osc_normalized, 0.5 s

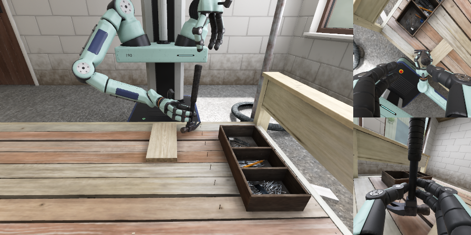R 483 142 451, 71 71 -1, 70 -70 15, 13, tips 0 -18 176, 15 17 177, -15 17 177. L 432 204 744, 0 0 -100, 71 -70 0, 69, tips 0 47 175, 15 -45 177, -15 -45 177. Camera 1191 71 823, -88 1 -48, 1 100 0

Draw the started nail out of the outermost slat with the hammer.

[-0.002, 0.005, -0.067, 0.011, 0.002, -0.008, 1.00, 0.000, 0.000, 0.000, 0.000, 0.000, 0.000, 0.000, 0.000, 0.000, 0.000, 0.000, 0.000, 0.000, 0.000, 0.000, 0.09, 0.000, 0.000, 0.000, 0.000, 0.000, 0.000, 0.000, 0.000, 0.000]
